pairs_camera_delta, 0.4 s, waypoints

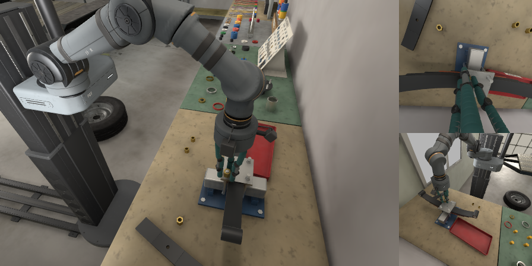R 82 116 629, -2 74 68, -62 -54 57, 28. Base. Camera 669, 2 -73 -68

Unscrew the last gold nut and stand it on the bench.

position x=+0 y=+0 z=+0 rotation rx=-1.1 ry=+33.2 rz=+30.6 | base forward=+0 left=+0 turn_left=+0.0
